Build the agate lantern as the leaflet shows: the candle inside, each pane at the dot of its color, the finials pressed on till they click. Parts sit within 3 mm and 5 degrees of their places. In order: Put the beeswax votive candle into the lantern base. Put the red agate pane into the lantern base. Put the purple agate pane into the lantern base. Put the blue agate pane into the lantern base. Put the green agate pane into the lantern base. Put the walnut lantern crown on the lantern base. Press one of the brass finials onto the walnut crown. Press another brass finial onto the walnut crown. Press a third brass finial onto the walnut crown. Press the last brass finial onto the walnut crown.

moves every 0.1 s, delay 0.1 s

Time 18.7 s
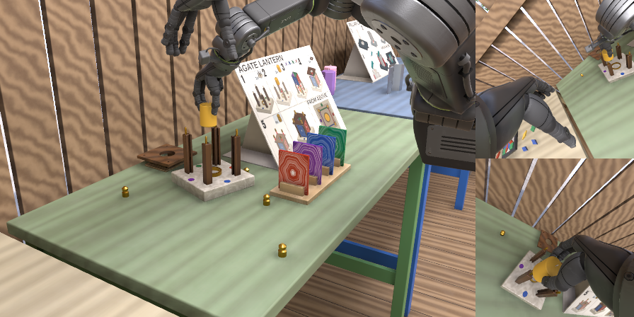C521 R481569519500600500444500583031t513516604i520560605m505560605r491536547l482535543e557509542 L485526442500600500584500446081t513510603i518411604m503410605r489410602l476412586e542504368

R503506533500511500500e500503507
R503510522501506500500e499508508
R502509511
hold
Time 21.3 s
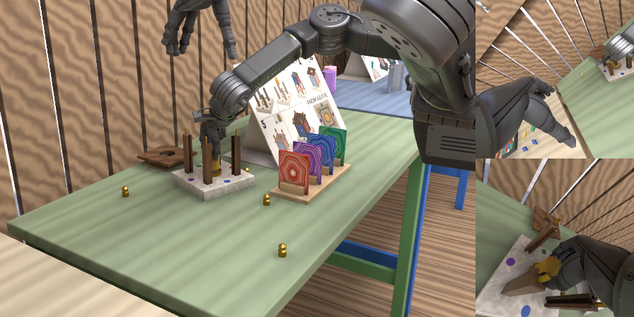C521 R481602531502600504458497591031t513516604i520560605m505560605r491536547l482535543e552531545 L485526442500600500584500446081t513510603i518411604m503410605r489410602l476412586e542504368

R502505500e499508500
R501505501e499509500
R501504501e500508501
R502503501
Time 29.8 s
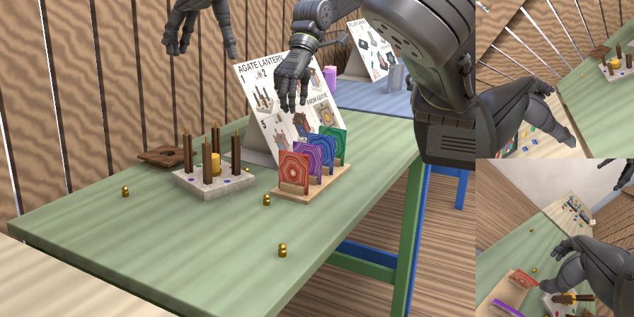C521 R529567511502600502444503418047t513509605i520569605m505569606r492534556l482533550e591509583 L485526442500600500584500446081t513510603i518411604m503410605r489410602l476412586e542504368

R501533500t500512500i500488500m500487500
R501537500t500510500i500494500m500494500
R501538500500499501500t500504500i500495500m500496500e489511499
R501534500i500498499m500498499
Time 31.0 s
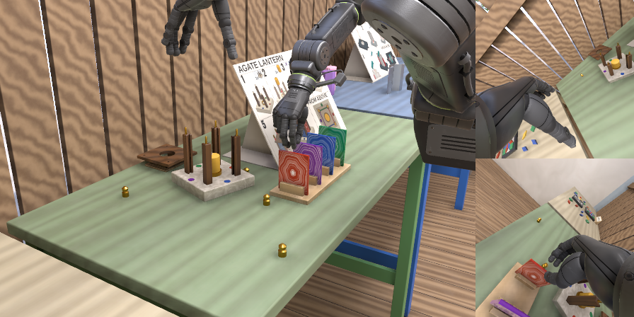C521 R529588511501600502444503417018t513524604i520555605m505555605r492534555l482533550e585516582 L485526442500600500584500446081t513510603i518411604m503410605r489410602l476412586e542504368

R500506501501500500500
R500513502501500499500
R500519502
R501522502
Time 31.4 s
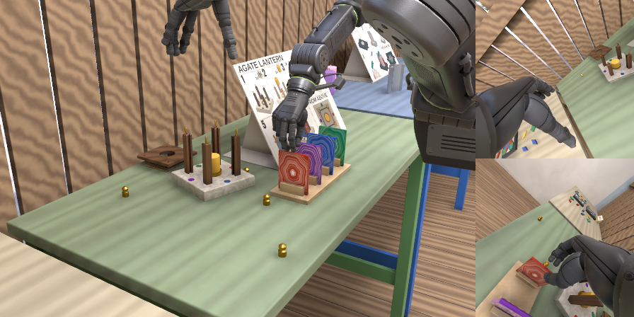C521 R529591512502600503444504417020t513523604i520555605m505556605r492534556l482533550e584517582 L485526442500600500584500446081t513510603i518411604m503410605r489410602l476412586e542504368

R501521501
R502517501e494504497
Re496500497
R502504500
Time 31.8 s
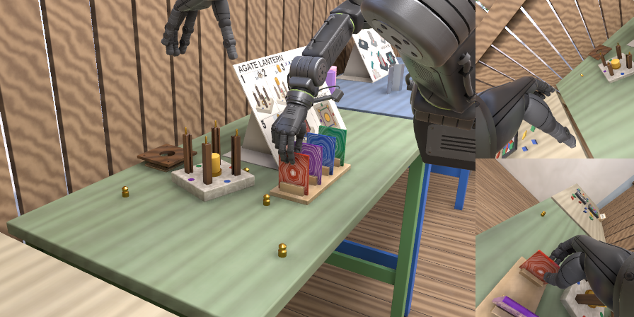C521 R529598512503600503444504417020t513523604i520555605m505556605r492534556l482533550e582520582 L485526442500600500584500446081t513510603i518411604m503410605r489410602l476412586e542504368

hold
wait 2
Rt500505500i500496500m500495500
hold
Ri500496500m500495500
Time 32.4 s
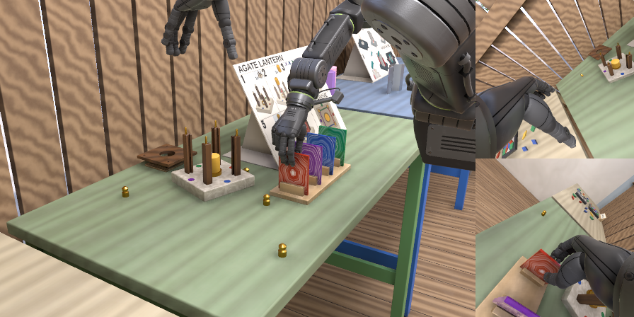C521 R529599512502600503444504417018t513524604i520555605m505555605r492534556l482533550e582520581 L485526442500600500584500446081t513510603i518411604m503410605r489410602l476412586e542504368

Rt500504500i500496500m500495500
Ri500496500m500495500
Rt499503500i500496500m500495500
Rt499504500i500495500m500495500
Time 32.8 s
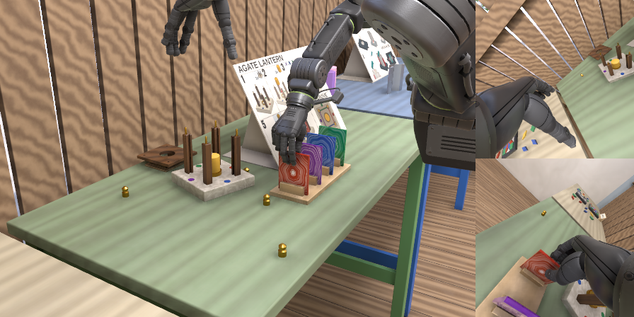C521 R529599512502600503444504417007t513529604i520549605m505548605r492534556l482533550e582520581 L485526442500600500584500446081t513510603i518411604m503410605r489410602l476412586e542504368

Ri500495500m500495500
Rt500499500i500495500m500500499
Rt501504498i499499499m500498498
Rt501510497i499499499m499496498r500500498l501500498
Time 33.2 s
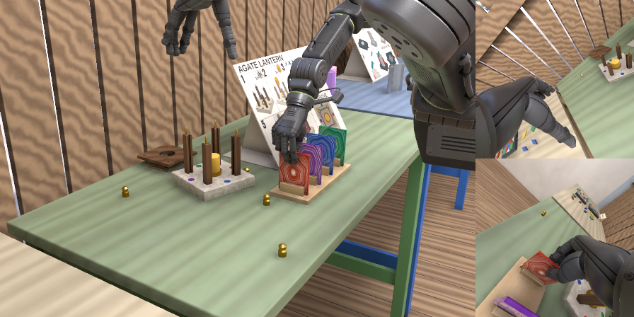C521 R529598512502600503444504417003t512530605i521545606m506545606r492534556l482533550e582520581 L485526442500600500584500446081t513510603i518411604m503410605r489410602l476412586e542504368

hold
R501494500t501508498i499498499r500500497
R501485500m500495498l501500498
R500472501500501501500t500507498i499497499r500500498
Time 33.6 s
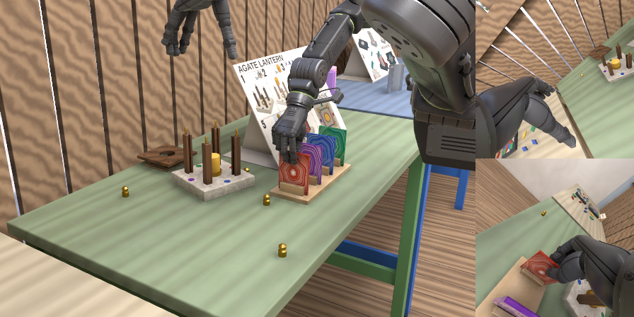C521 R529598512502600503444504417001t513531604i520546605m505545606r492534554l482533548e582520581 L485526442500600500584500446081t513510603i518411604m503410605r489410602l476412586e542504368

R500459502500502501500r500500498l500500498
R496449504500504501500
R489444508501507502500r500500498l500500498e516477500
R479445514501509503500e512478497
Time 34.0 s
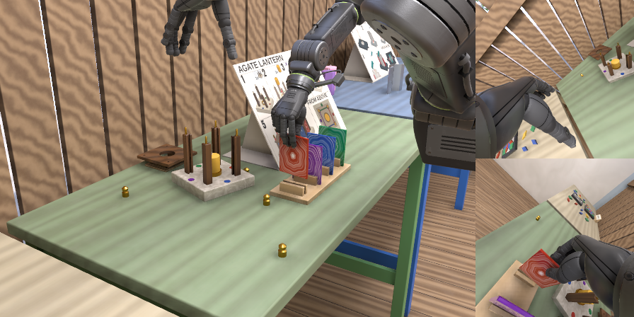C521 R528586513502600503442504418001t513531605i520546605m505544606r492534551l482533546e586515583 L485526442500600500584500446081t513510603i518411604m503410605r489410602l476412586e542504368

R469450520501511504500
R461457526501511504500r500501499l500501499
R455466530501511504500
R451472532502511504500e487498491
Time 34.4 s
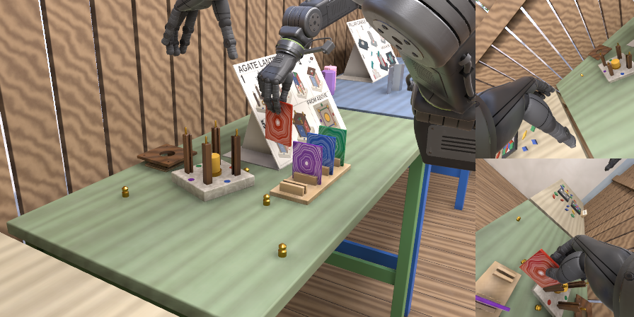C521 R518568519498600504433502426001t513531605i520546605m505544606r492534550l482533545e589509581 L485526442500600500584500446081t513510603i518411604m503410605r489410602l476412586e542504368

R449476533502511504500e483498488
R451481531502510503500r500501499l500501499e480500487
R455487529502508503500e479505488
R466497523502506503500e481508491
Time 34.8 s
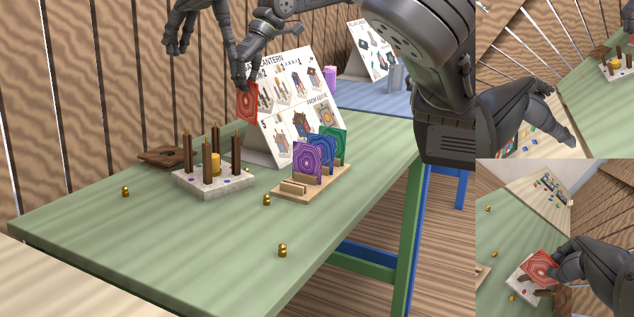C521 R500559530496600506424501435001t513531605i520546605m505544606r492535549l482534544e584509578 L485526442500600500584500446081t513510603i518411604m503410605r489410602l476412586e542504368

R479508515e487509495
R492513507
R499510502
R501504500
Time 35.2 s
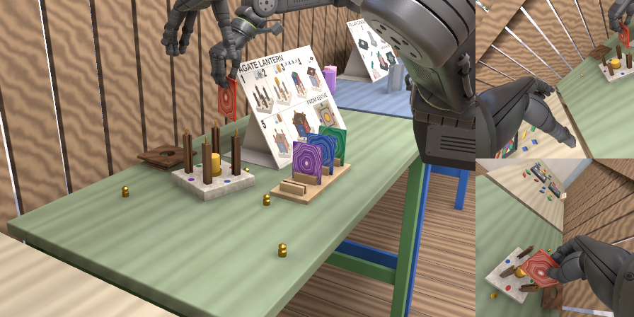C521 R490560536494600508421500439001t513531605i520546605m505544606r492535548l482535543e579511576 L485526442500600500584500446081t513510603i518411604m503410605r489410602l476412586e542504367

hold
hold
hold
hold
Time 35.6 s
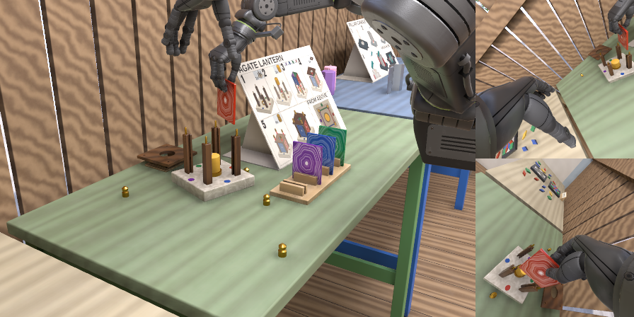C521 R490562536494599508421500439001t513531605i520546605m505544606r492535548l482535543e579512576 L485526442500600500584500446081t513510603i518411604m503410605r489410602l476412586e542504367

hold
R502500500
hold
Rt499507498m500495497
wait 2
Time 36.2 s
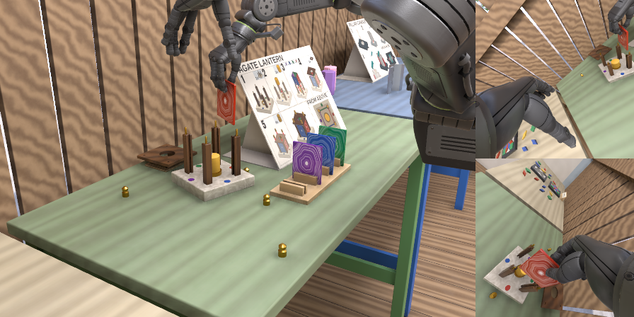C521 R490562536494599508421500439001t513531605i520546605m506544605r492535548l482535543e579512576 L485526442500600500584500446081t513510603i518411604m503410605r489410602l476412586e542504367

R502504501499496501500
R502510502499493502500
R502513503499493502500
R501512502
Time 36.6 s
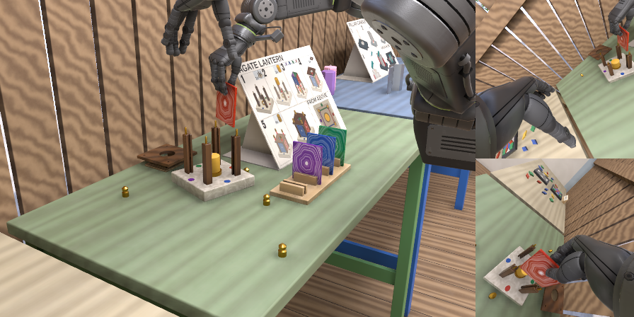C521 R490564536492599507424499435001t513531605i519546605m506544605r492535548l482535543e579514577 L485526442500600500584500446081t513510603i518411604m503410605r489410602l476412586e542504367

R501510501499498501500
R502508500
R502506500
R502505500
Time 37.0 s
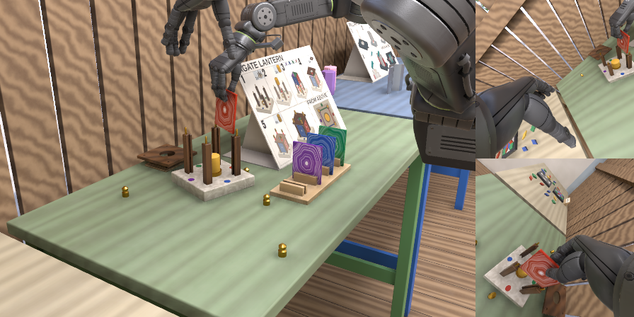C521 R490568536491599506426497433001t513531605i519546605m506544605r492535548l482535543e579517578 L485526442500600500584500446081t513510603i518411604m503410605r489410602l476412586e542504367

R502503499
R503502499
R502502500498500498500
R500503503496500497500
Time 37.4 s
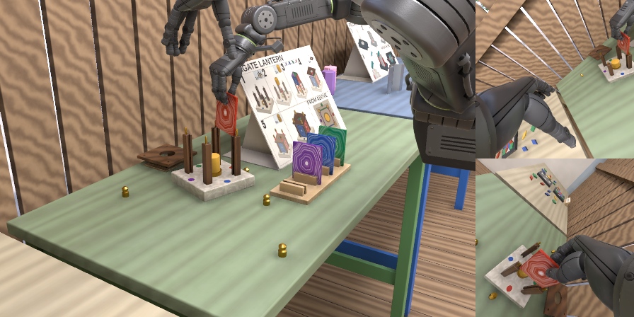C521 R491569536491599506426497433001t512531605i519546605m506544605r492535548l482535543e579518578 L485526442500600500584500446081t513510603i518411604m503410605r489410602l476412586e542504367

R498504505494500495500
R497506506494500496500
R498506504495500497500
R500506502
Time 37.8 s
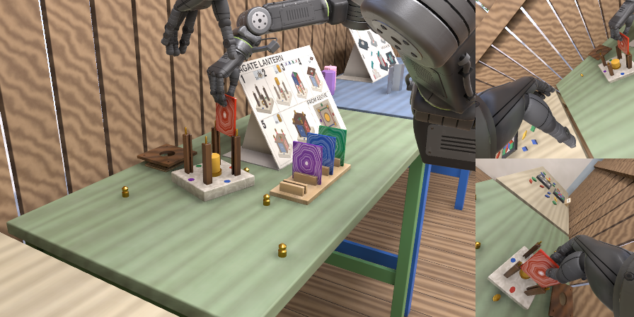C521 R489571537496600500426497433001t512531605i519546605m506544605r492535548l482535543e577521579 L485526442500600500584500446081t513510603i518411604m503410605r489410602l476412586e542504367

R501504501
hold
hold
hold
R501510500e497501498
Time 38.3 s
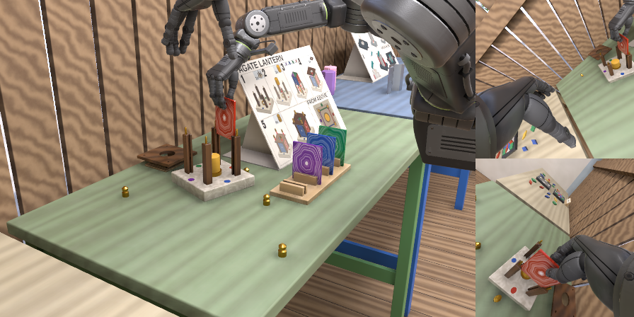C521 R489573538497600498426496433001t512531605i519546605m506544605r492535548l482535543e577523579 L485526442500600500584500446081t513510603i518411604m503410605r489410602l476412586e542504367

R502521500500501499500
R502532500
R502536501499501499500
R501537501
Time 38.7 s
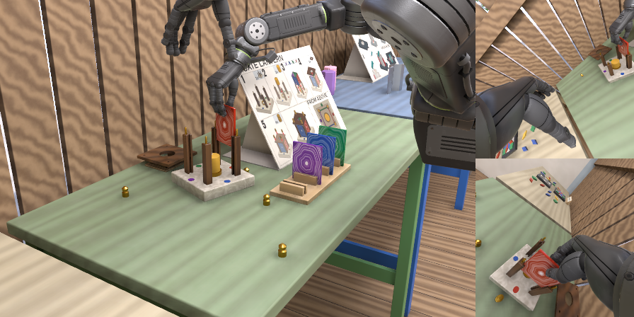C521 R489579537498600498425497434001t512531605i519546605m506544605r492535548l482535543e576525579 L485526442500600500584500446081t513510603i518411604m503410605r489410602l476412586e542504368

R501534501499501499500
R502528500
R502520500
R502511500
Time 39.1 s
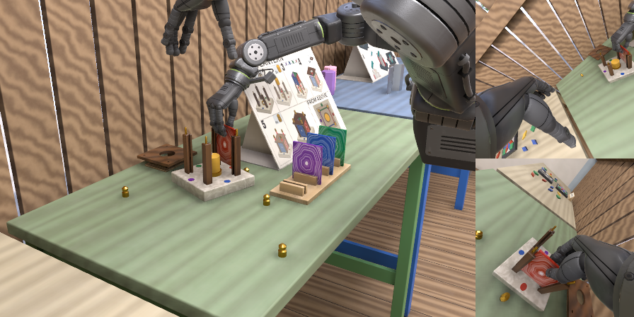C521 R489591538499600497424497435001t512531605i519546605m506544605r492535548l482535543e575532579 L485526442500600500584500446081t513510603i518411604m503410605r489410602l476412586e542504368

hold
R502501500
hold
hold
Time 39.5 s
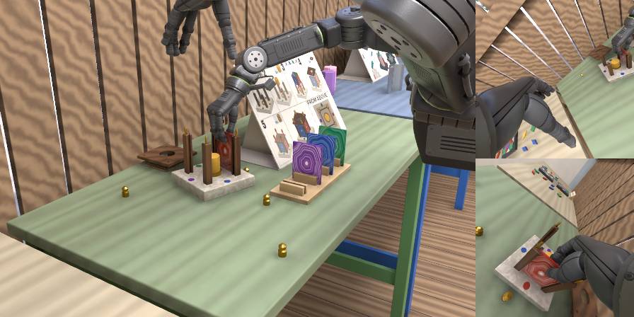C521 R489594538499600497424497435001t512531605i519546605m506544605r492535548l482535543e574533579 L485526442500600500584500446081t513510603i518411604m503410605r489410602l476412586e542504367

Rt500506498i500499499m499496498
Rt500502500i500499500m500499500
Rt500499500i500501500m500501500
R501499500t500499500i500501500m500501500
Rt500498500i500502500m500502500
Rt500497500i500503500m500502500
Rt500495500i500506500m500507500r500500501l500500501
Rt500494500i500508500m500509500r500499504l500499503
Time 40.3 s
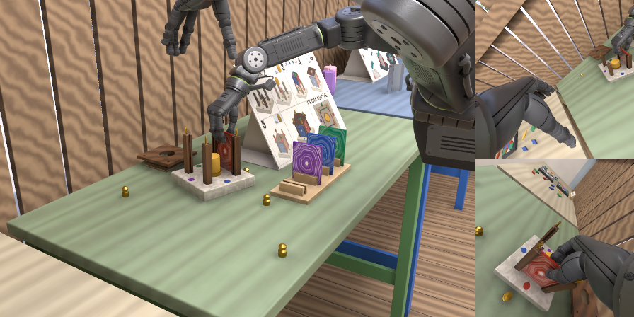C521 R489594538499600497424498435006t512528605i520548605m506547606r492535548l482535543e574533579 L485526442500600500584500446081t513510603i518411604m503410605r489410602l476412586e542504368

Ri500506500
Rm499504500l501498503
Rr500500503l501499503
Rr500500502
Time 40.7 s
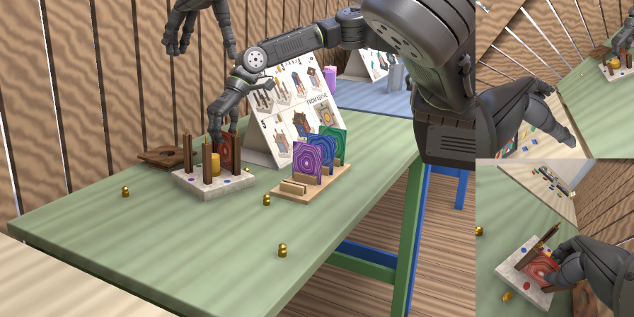C521 R489594538499600497424498435020t512523605i520555605m506556606r492534552l482533547e574533579 L485526442500600500584500446081t513510603i518411604m503410605r489410602l476412586e542504368

hold
Rr500500501l500500501
R502498501l500500501
Rl500500501
R502496500r500500501e499497499
R501489500e500494499
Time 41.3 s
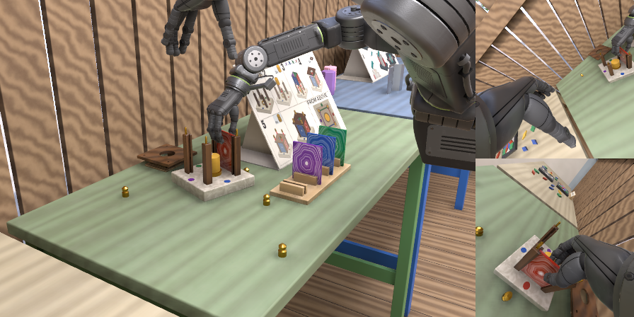C521 R489594538499600497424498435020t512523605i520555605m505556606r492534555l482533550e574533579 L485526442500600500584500446081t513510603i518411604m503410605r489410602l476412586e542504368

R502480500e500489499
R503469500e503484500
R508463498500499500500e507481502
R524467494500497500500e517480509
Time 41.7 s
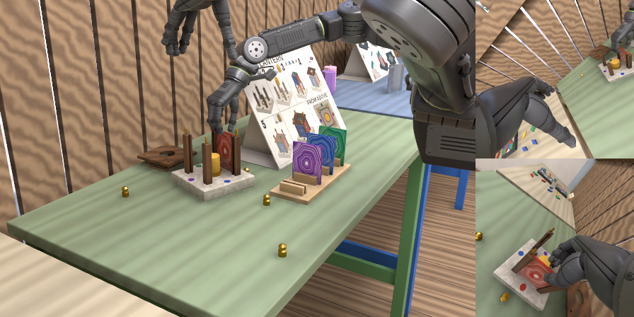C521 R490587538499600497424497435020t512523605i520556605m505556606r492534556l482533550e575530579 L485526442500600500584500446081t513510603i518411604m503410605r489410602l476412586e542504368

R542477490501494499500e527481515
R555489488501492499500e532485518
R560497487502491498500e534489518
R561501486502490498500e533492516
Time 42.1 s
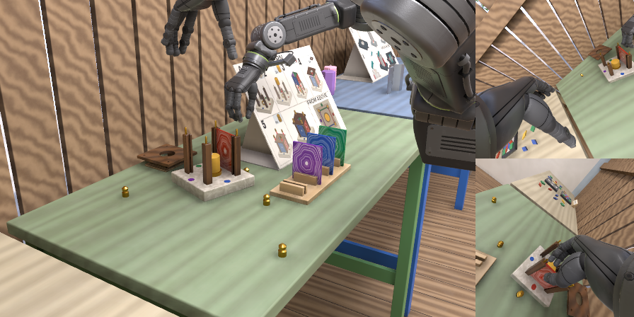C521 R503579534499600498429498430020t512523605i520556605m505556606r492534556l482533550e583522583 L485526442500600500584500446081t513510603i518411604m503410605r489410602l476412586e542504367

R561503485502490498500e533494515
R561505485502490498500e531496513
R559507486502491498500e530498512
R553510488501492499500e527500510
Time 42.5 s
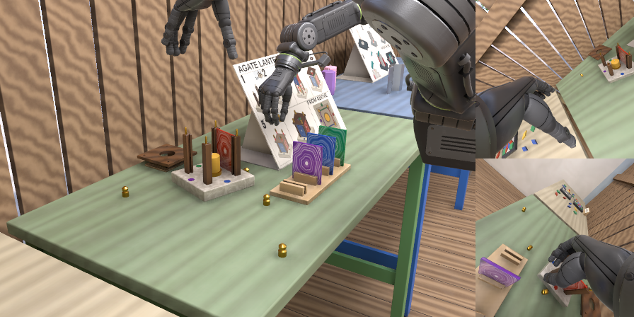C521 R524581529500600501437501422020t512523605i520556605m505556606r492534556l482533550e595520589 L485526442500600500584500446081t513510603i518411604m503410605r489410602l476412586e542504368

R544513489501494499500
R529517493
R516519496
R506514499500499499500
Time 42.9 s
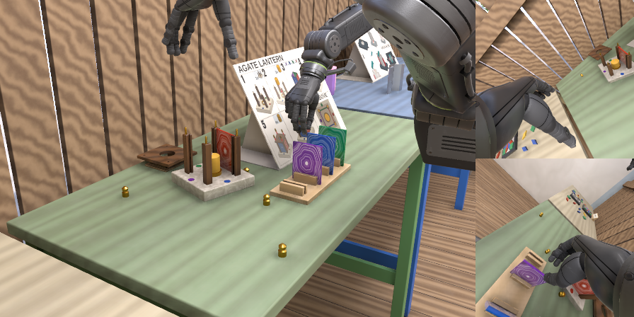C521 R538585526501600503442503418020t512523605i520556605m505556606r492534556l482533550e603520591 L486526442500600500584500446081t513510603i518411604m503410605r489410602l476412586e542504368

hold
hold
hold
hold
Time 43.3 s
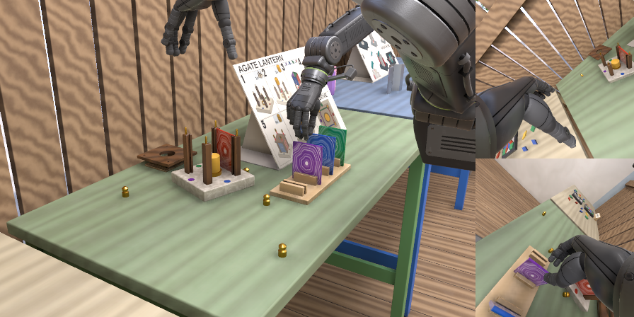C521 R538588526501600503443503418020t512523605i520556605m505556606r492534556l482533550e603521592 L485526442500600500584500446081t513510603i518411604m503410605r489410602l476412586e542504368

R502511499500499500500
R502523499
R502529500500499499500
R501526501
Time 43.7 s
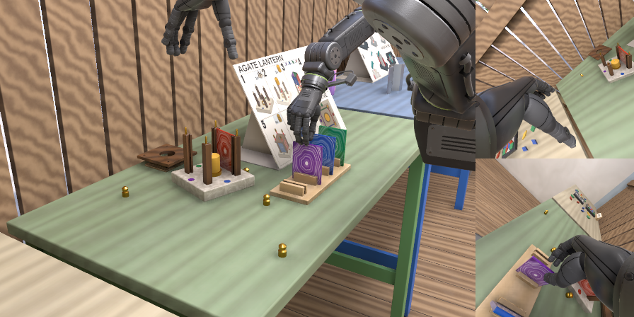C521 R538593526502600503444503418020t512523605i520556605m505556606r492534556l482533550e602523592 L485526442500600500584500446081t513510603i518411604m503410605r489410602l476412586e542504368

R502517501
R502508500
hold
hold
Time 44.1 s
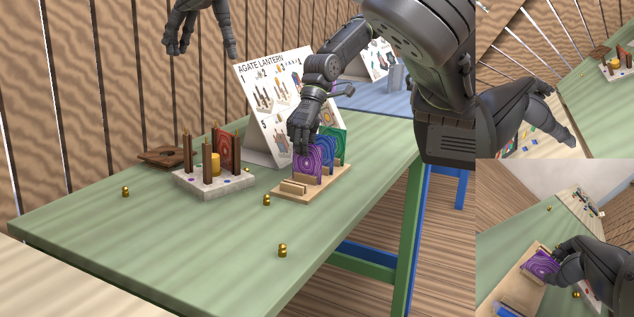C521 R538599526502600503444504417020t512523605i520556605m505556606r492534556l482533550e600526592 L485526442500600500584500446081t513510603i518411604m503410605r489410602l476412586e542504368

hold
Rt501505500i500497500m500497500
Rt501507500i500495500m500494500
Rt500507500i500495500
Rt500506500i500495500m500494500
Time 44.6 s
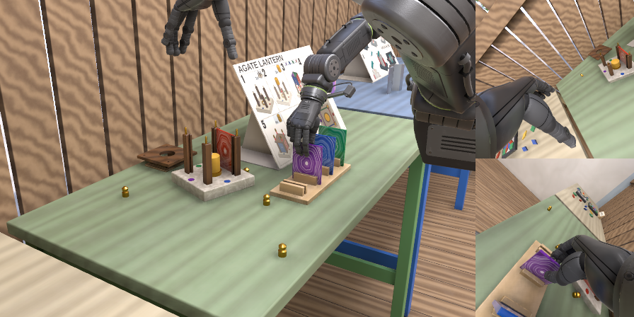C521 R539599526502600503444504417012t513527605i520552605m505552606r492534556l482533550e600526592 L485526442500600500584500446081t513510603i518411604m503410605r489410602l476412586e542504368

Rt500506500i500495500m500494500
Rt500506500i500495500m500494500
R501498500t500506500i500494500
R501490500t500504499i500496500m500497499
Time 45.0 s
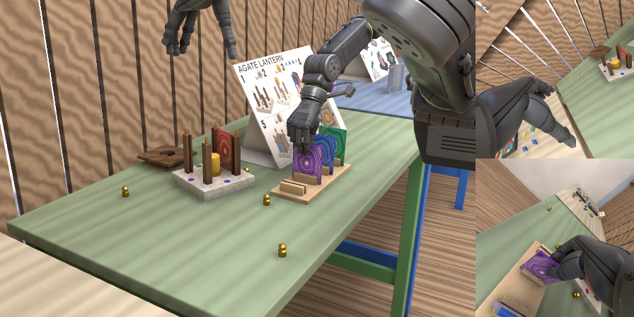C521 R539598526502600503444504417002t513532606i520547606m505547606r492534556l482533550e600526592 L485526442500600500584500446081t513510603i518411604m503410605r489410602l476412586e542504368

R501480500t501509496i499497498m500496497r500500499e504490499
R501466500t501512496i499497498m500494497r500500497l500500498e508484499
R499455499500501501500t501512496m500495497e511480499
R495446499500504502500t501510497e509478496
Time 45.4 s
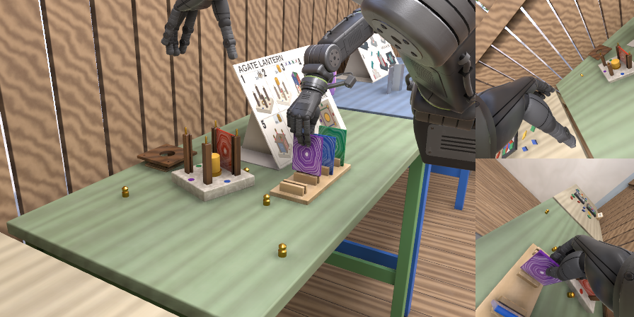C521 R538591526502600503444504417001t513533605i520547606m506546606r492534554l482533549e601523592 L485526442500600500584500446081t513510603i518411604m503410605r489410602l476412586e542504368

R487442499501506502500i499495498r499500498l501500498e505477495
R475444499501507502500e494475490
R464450498501507502500r500500498l501500498e482477486
R452462497501508503500e471481482
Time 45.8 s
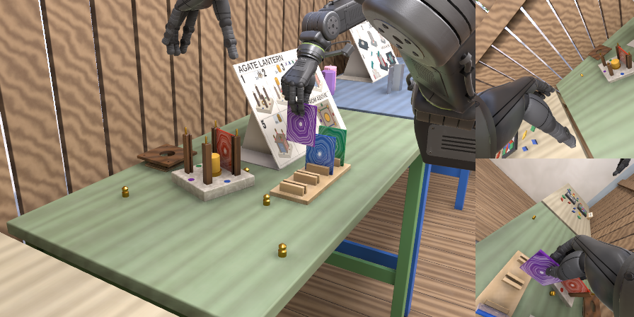C521 R532572526500600504438503422001t513533605i520546605m506546606r491534551l483533547e603515590 L486526442500600500584500446081t513510603i518411604m503410605r489410602l476412586e542504368

R445472496501508503500r500500498l500501498e464486479
R440481497501508503500e459491476
R438486497501508503500e458494474
R437488497501508504500m499495498r500501499l500501499e457497472
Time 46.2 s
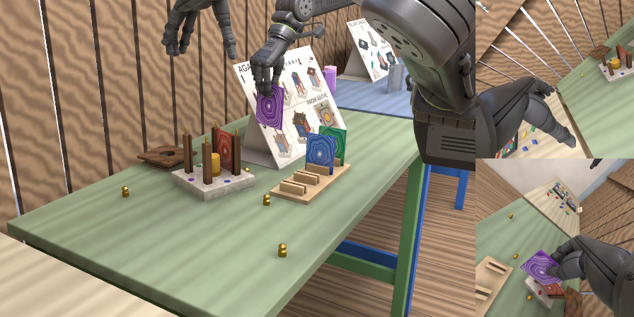C521 R513562525498600505431502428001t513533605i520546605m506546606r492534550l482534545e592509583 L485526442500600500584500446081t513510603i518411604m503410605r489410602l476412586e542504368

R437489497502508504500e457500469
R438490497502508504500e458504467
R439491497502508504500e459507465
R443496498501507504500e461511465
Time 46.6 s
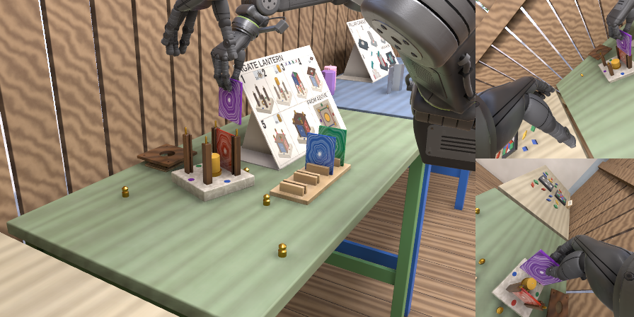C521 R490558524496600507424501435001t513533605i520547605m506546606r492535549l482534544e577509572 L485526442500600500584500446081t513510603i518411604m503410605r489410602l476412586e542504368

R451501499501505503500
R468510500
R484516500
R496513501
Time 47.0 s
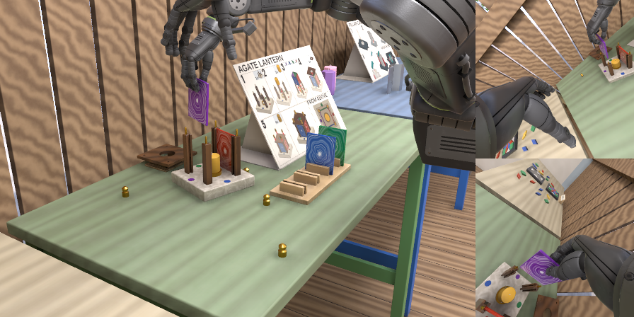C521 R474559523495600508421501439001t513533605i520547605m506546606r492535549l482534544e565513561 L485527442500600500584500446081t513510603i518411604m503410605r489410602l476412586e542504368

R501507501
hold
hold
hold
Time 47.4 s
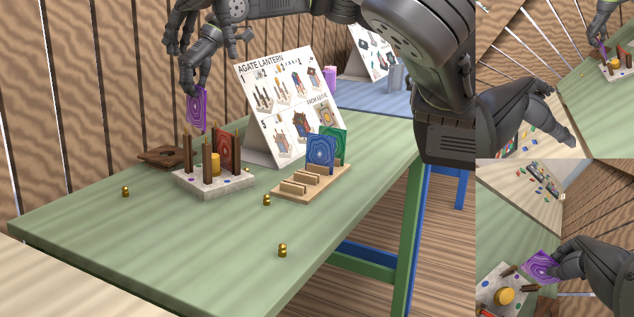C521 R474562523494599508421500439001t513533605i520547605m506546606r492535549l482534544e564515561 L485526442500600500584500446081t513510603i518411604m503410605r489410602l476412586e542504368

R501506502
R501511504500501501500
R502514504
R502513503
